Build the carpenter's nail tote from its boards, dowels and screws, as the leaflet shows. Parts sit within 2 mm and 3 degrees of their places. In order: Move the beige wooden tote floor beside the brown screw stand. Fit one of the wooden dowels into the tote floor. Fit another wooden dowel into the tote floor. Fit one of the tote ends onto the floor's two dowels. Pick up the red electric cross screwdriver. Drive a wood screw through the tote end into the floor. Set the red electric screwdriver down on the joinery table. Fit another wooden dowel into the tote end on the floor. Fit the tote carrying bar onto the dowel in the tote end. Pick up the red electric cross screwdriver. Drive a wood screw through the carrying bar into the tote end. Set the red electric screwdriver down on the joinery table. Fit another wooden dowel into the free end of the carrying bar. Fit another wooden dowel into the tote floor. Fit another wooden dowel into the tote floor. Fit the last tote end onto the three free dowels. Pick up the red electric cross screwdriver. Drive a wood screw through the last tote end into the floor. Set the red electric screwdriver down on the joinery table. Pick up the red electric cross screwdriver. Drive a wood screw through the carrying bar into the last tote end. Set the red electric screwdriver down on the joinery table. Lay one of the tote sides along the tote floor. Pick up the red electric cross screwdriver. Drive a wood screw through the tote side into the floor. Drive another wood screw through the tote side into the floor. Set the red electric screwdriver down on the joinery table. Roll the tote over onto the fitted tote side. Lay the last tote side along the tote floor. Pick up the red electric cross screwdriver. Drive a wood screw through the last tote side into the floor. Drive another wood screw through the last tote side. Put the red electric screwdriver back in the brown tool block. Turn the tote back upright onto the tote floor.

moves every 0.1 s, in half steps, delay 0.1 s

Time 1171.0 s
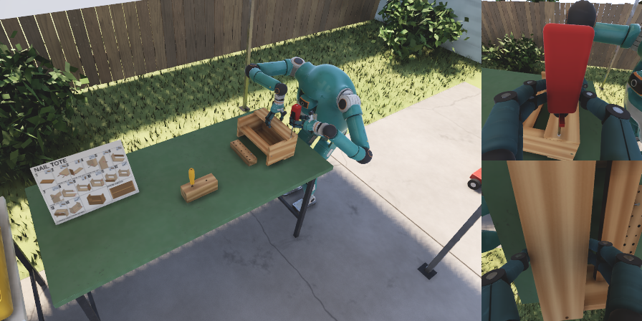C542 R565793662494600496417493444080t500447645i512544647m488544647e528742727 L587760628434521572574501567035t500527645i512475645m488475645e685792591

hold
L498522500
L498522500499504494500
hold
L500524500
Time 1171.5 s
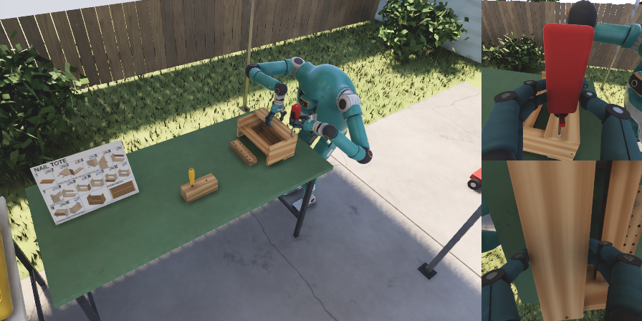C542 R565793662494600496417493444080t500447645i512544647m488544647e528742727 L587760627434522572574500567035t500527645i512475645m488475645e685791591

L500526500
L500526500497506493500
hold
hold
hold
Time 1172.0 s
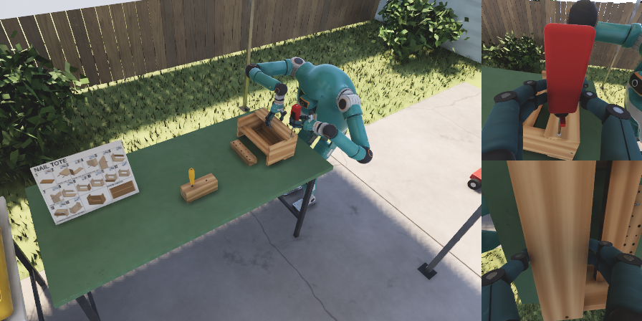C542 R565793662494600496417493444080t500447645i512544647m488544647e528742727 L587760627434522572574500568035t500527645i512475645m488475645e685791590

hold
hold
L500528500
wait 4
L498530502
hold
hold
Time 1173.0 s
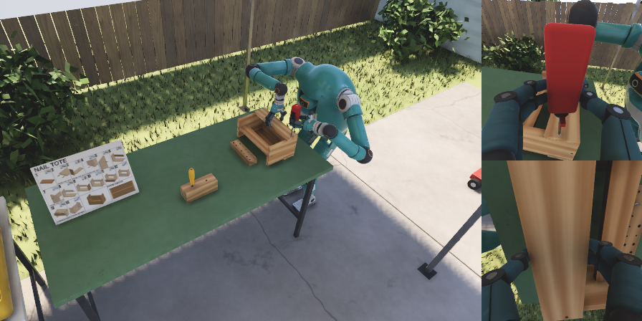C542 R565793662494600496417493444080t500447645i512544647m488544647e528742727 L587760628434522572574500568035t500527645i512475645m488475645e685791590

L500532500
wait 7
L500524500499506494500
L500518500499504496500
L500512502
L500508502498504498500
R498500498500498500500i500491499m500492499 L500502502500504500500
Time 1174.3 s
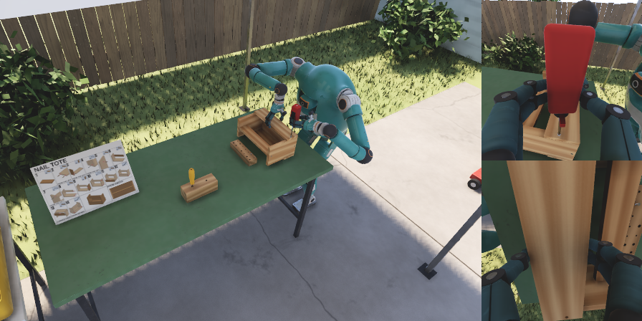C542 R565793662494600497417493444080t500447645i512544647m488544647e528742726 L587760628433522571573500568035t500527645i512475645m488475645e685791590

L500494502
R498500500 L500486502500502500500
L498476500
R500500500 L500472500t500460479i500533487
L500476500
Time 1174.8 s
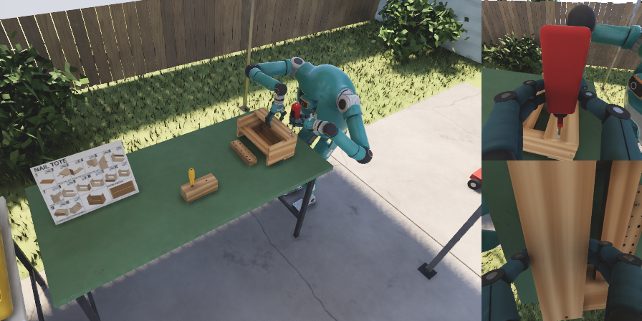C542 R565793662495600497418494444080t500447645i512544647m488544647e528742727 L586756628434522572574501568035t500526645i512474646m488474646e684789589

L500488500
L500496500
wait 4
L500502500
hold
L500502500
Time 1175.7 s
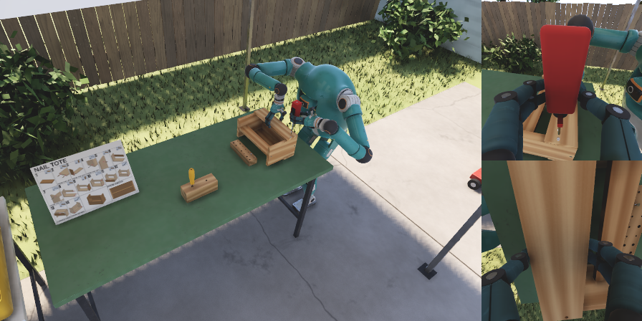C542 R565793662495600497418494444080t500447645i512544647m488544647e528742727 L587754628434522572574500568035t500526645i512474646m488474646e683788588

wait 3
Rt500507501i500496500m500496500
Rt500499500i500500501m500500501
Rt500498500i500502500m500502500
Rt500498500i500503500m500503500
Rt500497500i500504500m500504500 Lt500461480i500533486m500534486
Rt500494500i500510500m500510500
Rt500490500i500514500m500514500
Rt500495500
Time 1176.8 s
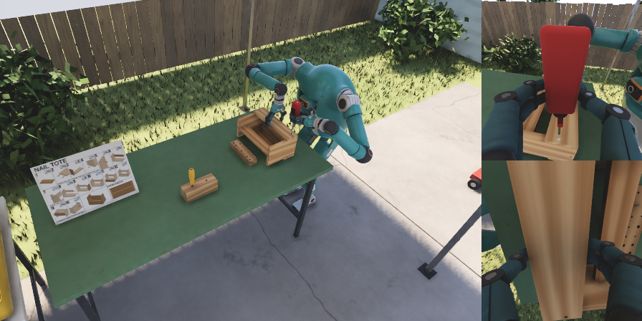C542 R565793662494600496418493443094t500440645i512552647m488552647e528742727 L587754628434522572574500568035t500526645i512474646m488474646e683788588

Rt500499500
hold
hold
hold
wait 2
R500482500
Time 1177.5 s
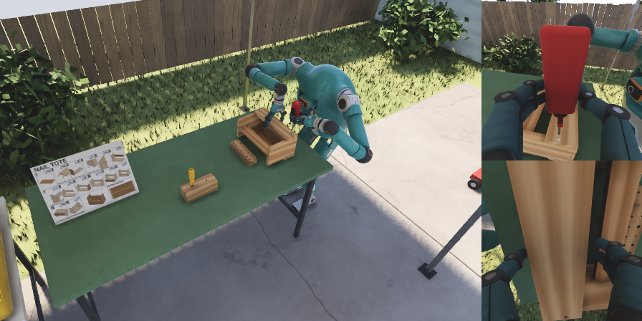C542 R565793662494600497418493443106t500438645i512561647m488560647e528742727 L587754628434522572574500568035t500526645i512474646m488474646e683788588

R500462502
R499446506
R498440512
R498442524500500498500
R496450538
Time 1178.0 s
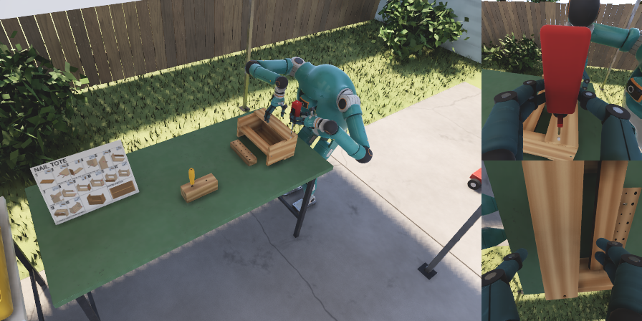C542 R565780665495600496418494443106t500438645i512561647m488560647e528735729 L587754628434522572574500568035t500526645i512474646m488474646e683788588

R492456545502502498500e493464541
R492460547503502496500e496450550
R493470554e495460556
R494482558503500496500
R492494561
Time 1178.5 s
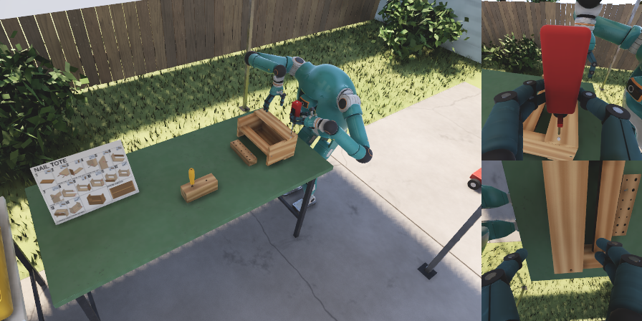C542 R563771678497600498417496444106t500438645i512561647m488560647e526726742 L587754628434522572574500568035t500526645i512474646m488474646e683788588

R490508561502500498500
R492522558503500496500
R493532552 Lm500534485
R494540548502502498500
R495544544502502498500
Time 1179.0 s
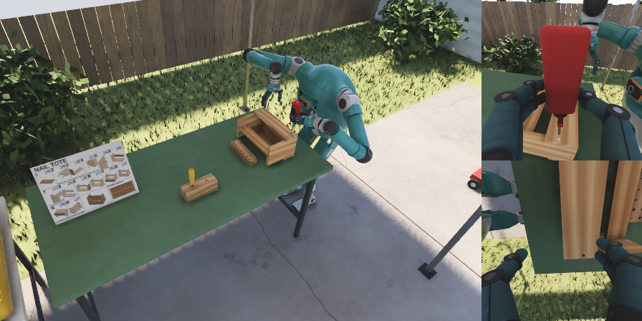C542 R560777693499600499417499444106t500438645i512561647m488560647e523730758 L587754628434522572574500568035t500526645i512474646m488474646e683788588

R496538538
R495530530500500498500
R497516516
hold
R500500500
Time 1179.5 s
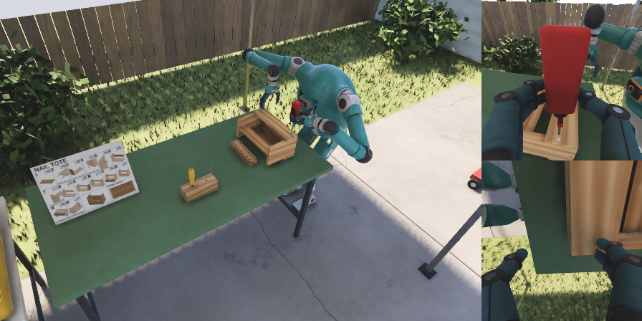C542 R559783700500600500417500445106t500438645i512561647m488560647e523733765 L587754628434522572574500568035t500526645i512474646m488474646e683788588

hold
R500500498500500502500 L500496500
R496500489500496512500 L500478500
R491502480500492524500 L498458500t500462481i500534485
R488502474501490531500 L485448508
R488502474501490533500 L464450518498502498500
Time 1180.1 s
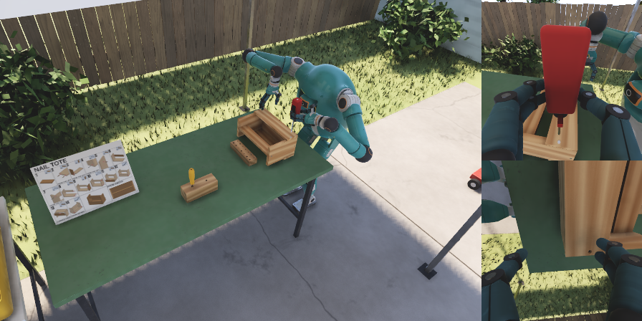C542 R557784696485599499420488441106t500438645i512561647m488560647e523732757 L585747628434522572574500568035t500526645i512474646m488474646e680783585

R488502474501490533500 L436466532494504497500
R486502473499490532500e511472447 L412486542495506495500
R486504473499490532500e514460452 L401502546495504495500
R488504476499490530500e518460452 L401506546495504495500
R489508480500492522500e512474466 L403514546492504497500
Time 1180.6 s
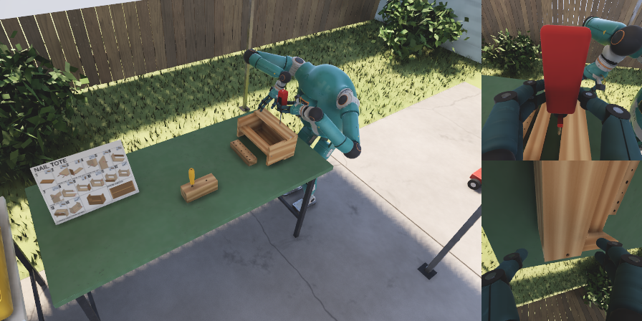C542 R553784689457590496433465434106t500438645i512561647m488560647e526724744 L563743639439528574577500564035t500526645i512474646m488474646e656773581

R488514486500496514500e505488481 L403522546492504497500
R488516490499498506500e501500492 L403528546494504497500
R489518492 L405536547495504495500
R492512497 L407544545495504495500
L409548543494504497500
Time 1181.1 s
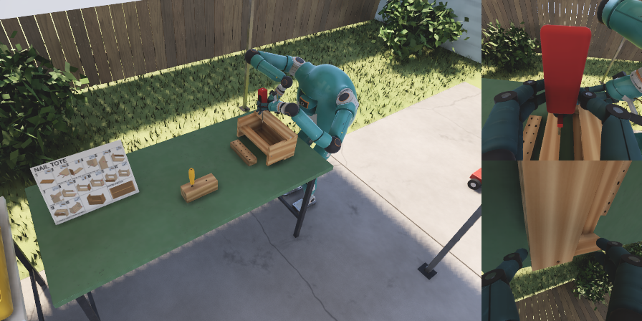C542 R550788686451587495437461433106t500438645i512561647m488560647e526724741 L537752651444535575580500560035t500526645i512474646m488474646e630771589

L412552542494504497500
L416556542494504497500
L418562541494504497500
L420566539494502497500
L423568538495502495500
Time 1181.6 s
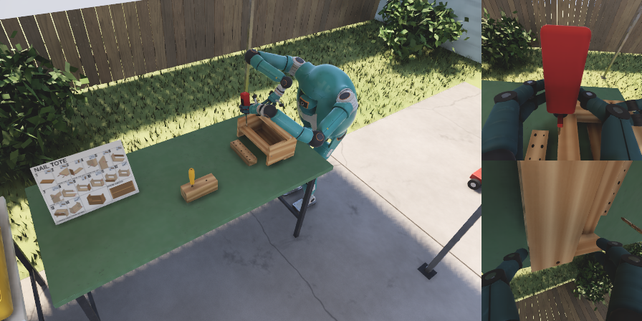C542 R550788686451587495437461433106t500438645i512561647m488560647e526724741 L514768661448541575582500557035t500526645i512474646m488474646e612772603

L427564536494504497500t500462482m500535484
L444556529
L466548521498500498500
L486542512498500498500
L496536510
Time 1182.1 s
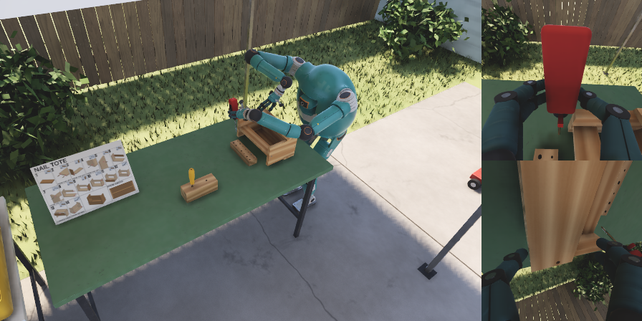C542 R550788686451587495437461433106t500438645i512561647m488560647e526724741 L501782668451545575583500555035t500527645i512474646m488475646e602773615

L503536505
L507534505
L507532505
L507528505
L506518503
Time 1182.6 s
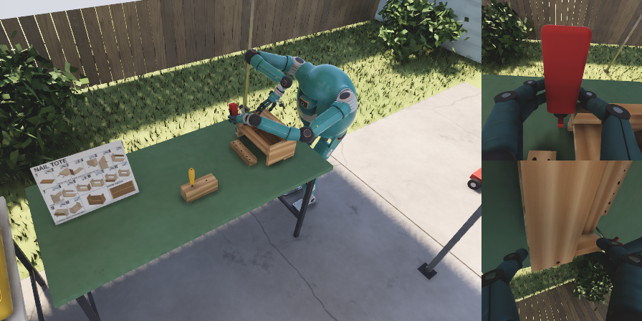C542 R550788686452587495437461433106t500438645i512561647m488560647e526724741 L503792669451545575583500555035t500527645i512474646m488475646e604779616

hold
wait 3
L500496500
hold
L500496498
hold
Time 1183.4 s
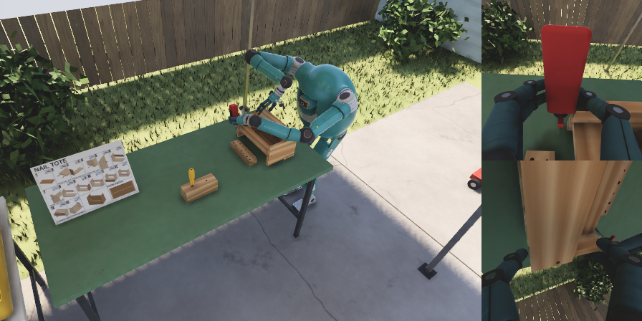C542 R550788686452587495437461433106t500438645i512561647m488560647e526724741 L503792669451545575583500555035t500527645i512474646m488475646e604780616

hold
hold
L502498502
R498500498
L504500501
R498500498 L504500501
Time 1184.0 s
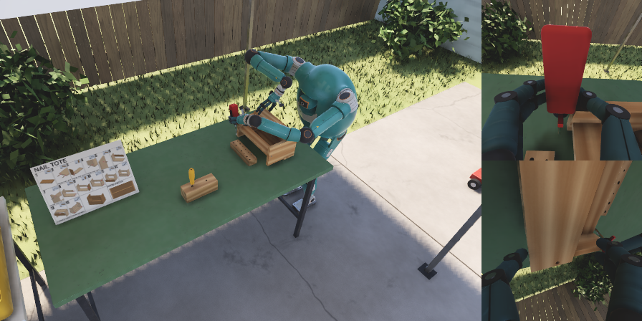C542 R550788686452587495437461433106t500438645i512561647m488560647e526724741 L503792669451545575583500555035t500527645i512474646m488475646e605780616

R498500498
R498500500 L504498503
R498500500
R498500500 L504500503
hold
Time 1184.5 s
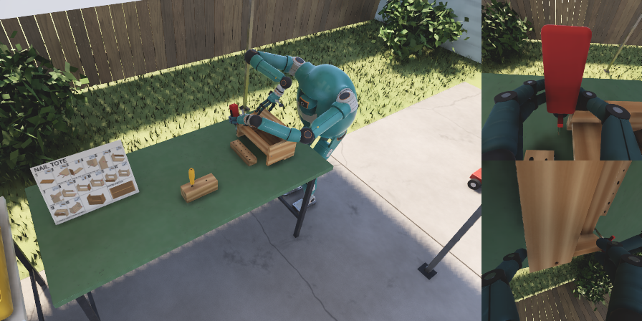C542 R549788685452587495437461433107t500437645i512561647m488560647e526724741 L503792669450545574583500555035t500526645i512474646m488474646e605780616

Rt500501501
Rt500502501
hold
L504498503
hold
Rt500503500
R498498498
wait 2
R498500500t500504501
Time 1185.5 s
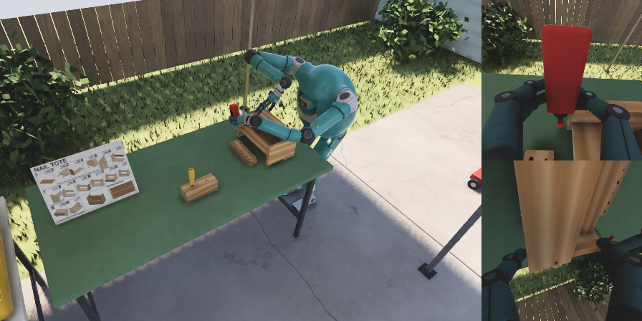C542 R549788685452587495437461433107t500436645i512561647m488560647e526724741 L503792669450545574583500555035t500526645i512474646m488474646e605780616

L505498505
R498500498t500505501 Le503498494
R498500498
Rt500506501 Lt500463483i500534484m500535483
Rt500507501
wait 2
R504500503t500508501 L502500502
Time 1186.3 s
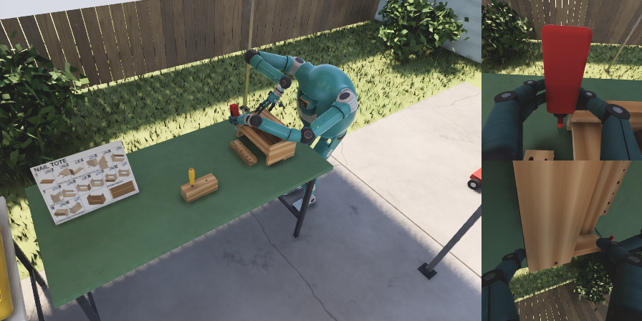C542 R549788685452588495437462433108t500436645i512561647m488560647e526725741 L503792669450545574583500556035t500526645i512474646m488474646e605780615

R511500508 L500500500
R516498515499502494500 L500498500
R517494521500504486500t500504501 L498498500
R517492529500506478500t500498500 L496498497
R519490534501510472500t500495500 L494498497t500461482
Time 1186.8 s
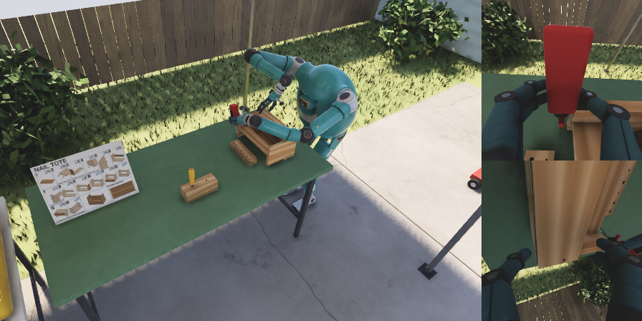C542 R553787690460592496432468435101t500443646i512561647m488560647e525724746 L503792669451545575583500555035t500528645i512475645m488476645e604779616

R516490535501510468500
R516490535499510467500
R516490535499510467500
R516488535501510470500
R515490533501510472500
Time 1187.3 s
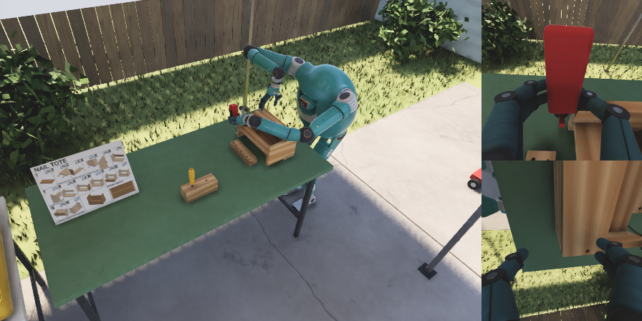C542 R558784699488599499420490442105t500439646i512561647m488560647e524725763 L502792669451545575583500555035t500528646i512476645m488476645e604779616

R514492527500508476500
R508496515501504484500
R503498505
hold
hold
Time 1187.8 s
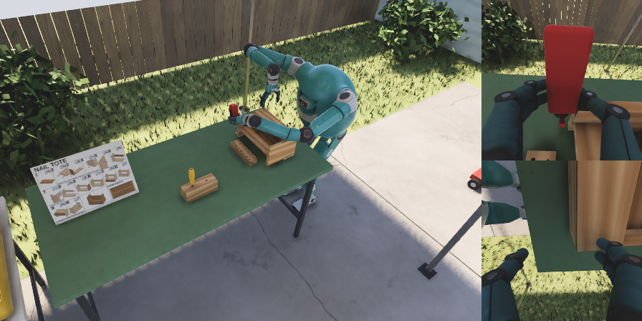C542 R560783703500600500417500444105t500438646i512561647m488560647e525726769 L502792669451545575583500555035t500528646i512476645m488476645e604779616

R490502488500500502500
R480504474
R476506463497500504500e496502477
R473506459e496502473 L500498498
R473504459497500504500e496502473
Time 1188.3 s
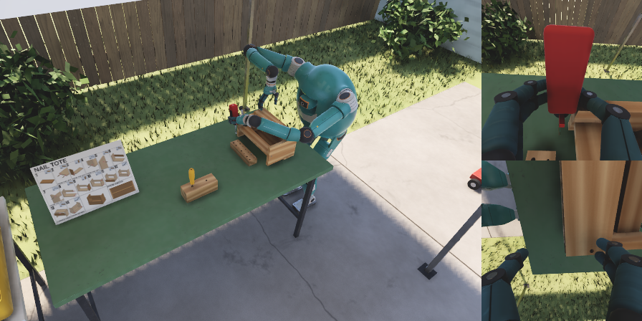C542 R555784696499600499417498444105t500438646i512561647m488560647e524727764 L502792669451545575583500555035t500528646i512476645m488476645e604779616

R473504459
R476506461497500504500
R477512468
R485518479
R494522489500500502500
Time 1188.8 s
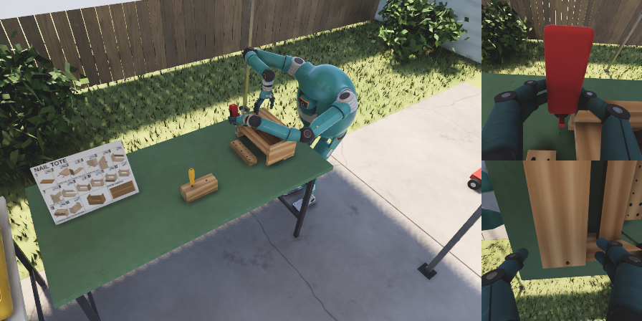C542 R549787686497600498417496445105t500438646i512561647m488560647e523729758 L502792669451545575583500555035t500528646i512476645m488476645e604779616

R499524496
R500522500
R502512502
hold
R500500500
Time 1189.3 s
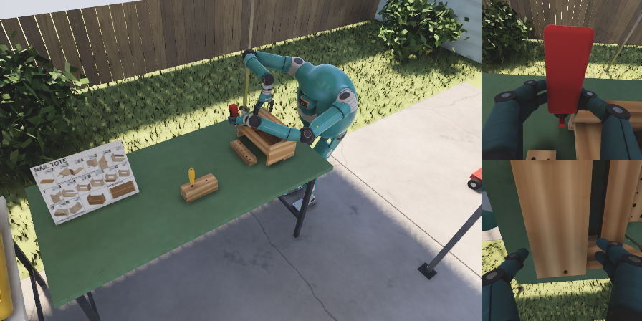C542 R549791686496600497417495445105t500438646i512561647m488560647e523731757 L502792669451545575583500555035t500528646i512476645m488476645e604779616

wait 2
R500504500
R500508500
R500510500
R502508500
hold
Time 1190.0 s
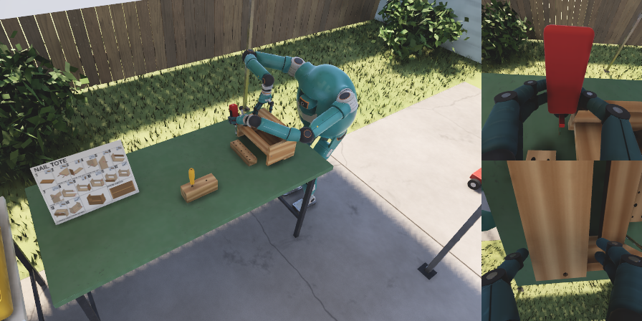C542 R549793686496600498417495445105t500438646i512561647m488560647e523732757 L502792669451545575583500555035t500528646i512476645m488476645e604779616

hold
R500500500
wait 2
Rt500509500i500493500m500493500
Rt500513500i500489500m500489500
Ri500489500m500489500
Rt500500499i500489500m500489500
Rt500492500i500489500m500489500
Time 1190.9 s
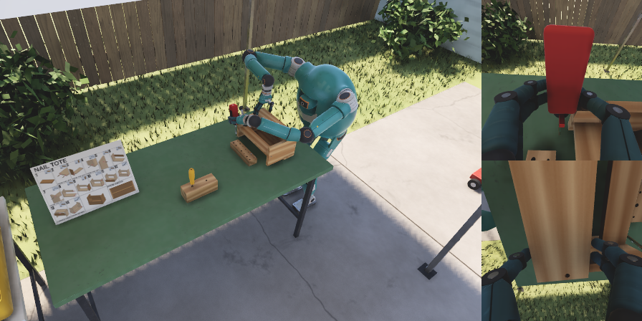C542 R549793686496600498417495444085t500449646i512550647m488550647e523732757 L502792669451545575583500555035t500528646i512476645m488476645e604779616

Rt500498500i500501500m500500499
Rt500508501i500498500m500497500
Rt500517501i500494500m500493500
Rt500521499i500485499m500485499
Rt500520499i500485499m500484499
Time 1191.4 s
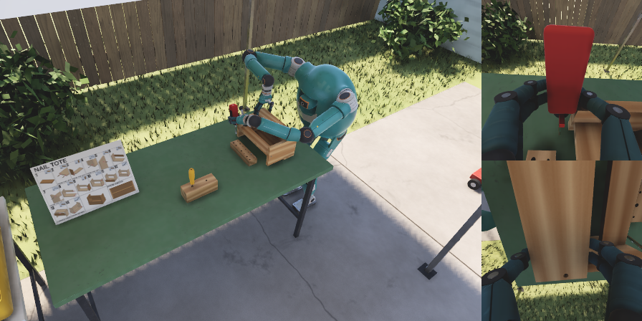C542 R549793686496600498417495445080t500448646i512545647m488545647e523732757 L502792669451545575583500555035t500528646i512476645m488476645e604779616

Rt500519498i500485498
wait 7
Rt500510501i500493500m500492500
Rt500499500i500499500m500500501
Rt500498500i500501500m500502500 Lt500460481i500532485m500533485
Rt500498500i500503500m500503500
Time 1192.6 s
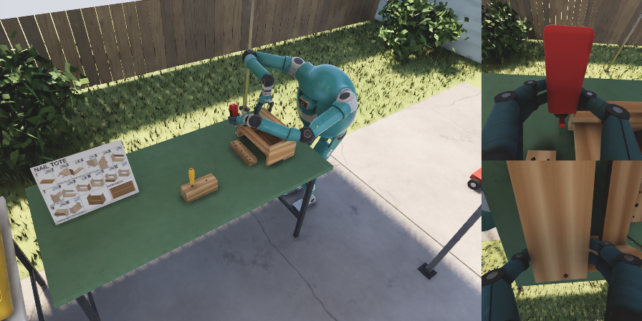C542 R549793686496600497417495445082t500446645i512545647m488545647e523732757 L502792669451545575583500555035t500528646i512476645m488476645e604779616

Rt500498500i500504500m500504500
Rt500494500i500510500m500509500
Rt500489500i500514500m500513500
Rt500493500
Rt500498500m500507499
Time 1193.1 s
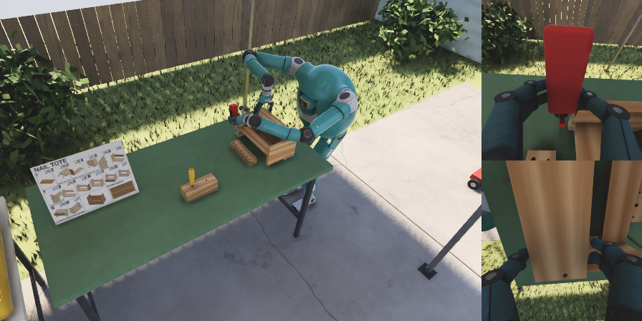C542 R549793686496600497417495444103t500437646i512557647m488557647e523732757 L502792669451545575583500555035t500528645i512475645m488476645e604779616

hold
hold
hold
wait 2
R500482500
R502464502
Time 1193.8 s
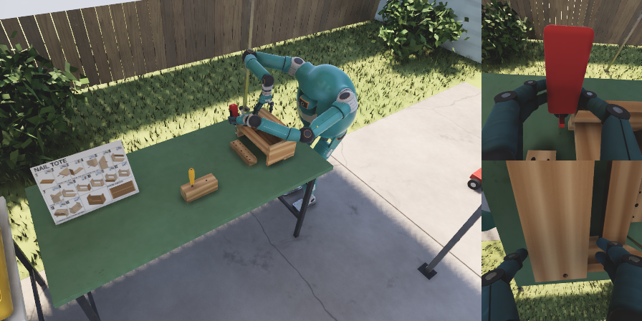C542 R549793686496600498417495444106t500438646i512561647m488561646e523732757 L502792669451545575583500555035t500528645i512475645m488476645e604779616

R507454509
R511456516
R521472532500500498500
R531488546503500496500
R536498553503500494500
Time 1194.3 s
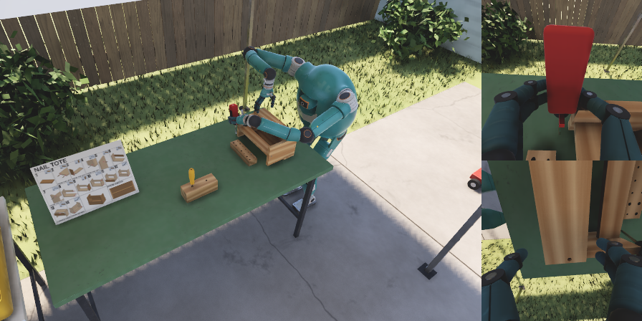C542 R552783691497600498417496445106t500438646i512561647m488561646e524727762 L502792669451545575583500555035t500528645i512475645m488476645e604779616

R536500551503500494500e506490538
R529500544
R523500534502500498500
R513500518
R505500505
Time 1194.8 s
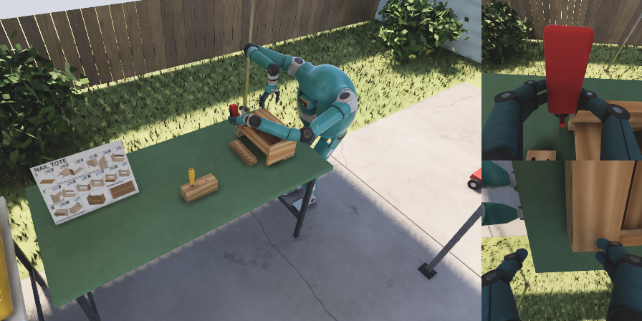C542 R560783703499600500417499444106t500438646i512561647m488561646e525726770 L502792669451545575583500555035t500528645i512475645m488476645e604779616

hold
hold
L498482498
L495462495
L491448490
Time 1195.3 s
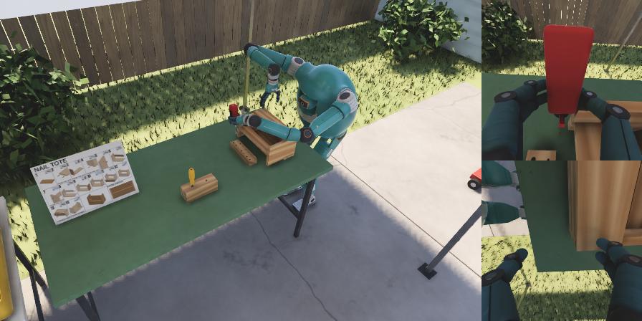C542 R560783703500600500417500444106t500438646i512561647m488561646e525726769 L502790668451545575583500555035t500528645i512475645m488476645e603777616

L494448485
L510456463504498503500
L528470442507496505500
L543486424511494508500e554524444
L551490417511494508500
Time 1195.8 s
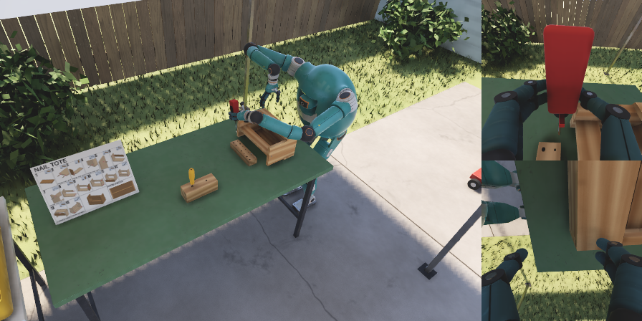C542 R560783703500600500417500444106t500438646i512561647m488561646e525726769 L505779659448541575582500557035t500528645i512475645m488476645e609776608

L553494416511494508500
L551494417511494508500
L551494417511494506500
L553494416511494506500
L553494416511494508500
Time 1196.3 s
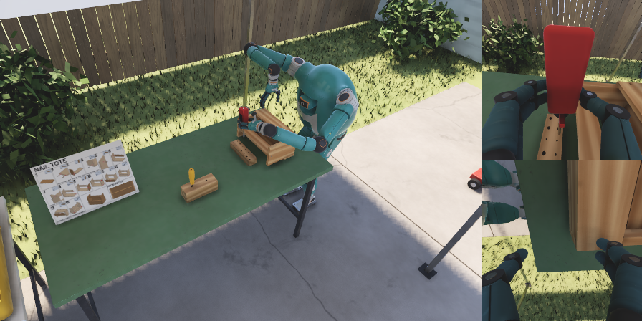C542 R560783703500600500417500444106t500438646i512561647m488561646e525726769 L519777636441530575578500562035t500528645i512476645m488476645e626783597

L548496421511494508500
L539504436509496506500
L528514452506496503500
L514524476e521510495
L505528493e510508502
